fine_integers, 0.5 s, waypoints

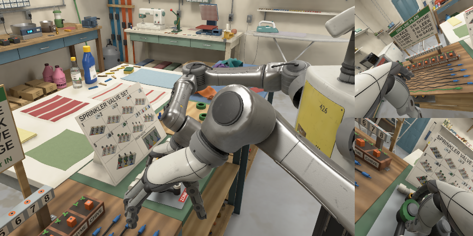R 587 -107 910, 0 2 -100, 86 -52 -1, 49, tips 13 17 134, 26 83 136, 8 83 135, -11 47 60. L 560 335 1178, 0 0 -100, -100 0 0, 104, tips 9 10 133, 25 -112 135, 7 -113 135, -11 -113 131. Base. Camera 560 716 1567, -4 -89 -46, -100 4 1
58656,-10680,91021,-27214,-15369,-205,4933,1312,1741,13419,2592,8317,13550,774,8270,13537,-1079,4663,6038,56014,33468,117840,22213,-22206,-38,10370,877,990,13309,2489,-11246,13485,650,-11256,13531,-1134,-11316,13131,0,0,0

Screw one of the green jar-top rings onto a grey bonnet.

58381,-10542,90895,-31385,290,-10,3417,1411,5036,12620,2371,6666,13252,666,6699,13120,-1078,4670,6039,56020,33515,117826,22215,-22212,-21,10370,877,988,13310,2492,-11248,13484,653,-11253,13532,-1134,-11316,13131,-2,1,2
